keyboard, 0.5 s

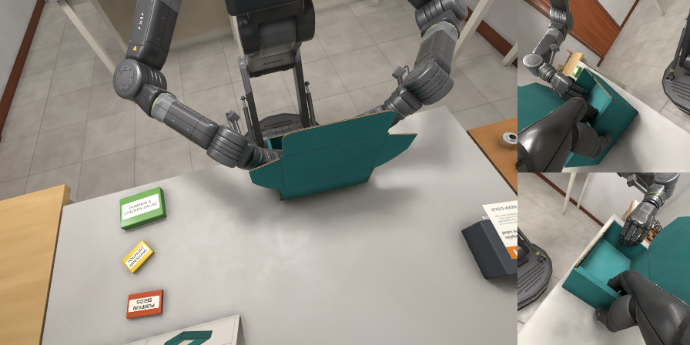R -31 645 342, -6 100 0, 98 5 17, 11, tips 15 36 123, 21 61 124, 4 63 124, -12 65 121, -27 65 109. L 190 625 399, -5 97 -25, 100 5 -2, 3, tips 15 -36 124, 19 -56 125, 3 -53 125, -12 -51 122, -27 -52 109. Base. Camera 1467, -11 87 48, 99 12 0

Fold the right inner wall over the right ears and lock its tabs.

R> d2 f1 k1 j2 x10 thumb 0 -2 1 index 0 1 1 middle 0 2 0 little 0 -1 0 L> x3
